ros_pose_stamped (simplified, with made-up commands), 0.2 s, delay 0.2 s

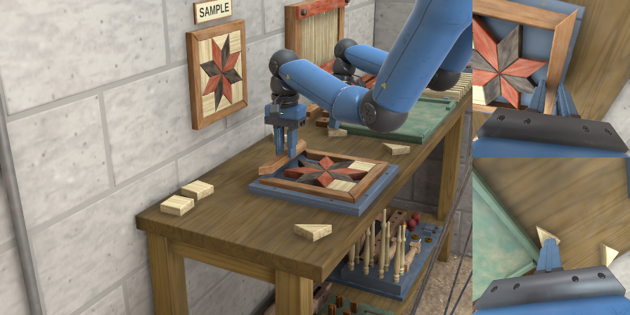R 538 -330 36, 7 21 -97, 31 92 22, 0. L 526 17 67, -1 0 -100, 100 0 -1, 24. Base. Camera -103 1246 580, 50 -79 -36, -85 -52 -4
right_pose: {position: {x: 0.5381, y: -0.3303, z: 0.0359}, orientation: {x: 0.161, y: 0.981, z: 0.111, w: 0.017}}
right_gripper: {position: 0.0000}
left_pose: {position: {x: 0.5263, y: 0.0174, z: 0.0668}, orientation: {x: -0.708, y: -0.706, z: 0.002, w: 0.003}}
left_gripper: {position: 0.0237}
base: {forward: 0.0000, left: 0.0000, turn_left: 0.000}

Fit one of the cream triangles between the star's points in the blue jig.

right_pose: {position: {x: 0.5413, y: -0.3242, z: 0.0323}, orientation: {x: 0.160, y: 0.978, z: 0.130, w: 0.019}}
right_gripper: {position: 0.0002}
left_pose: {position: {x: 0.5262, y: 0.0175, z: 0.0673}, orientation: {x: -0.708, y: -0.706, z: 0.002, w: 0.002}}
left_gripper: {position: 0.0200}
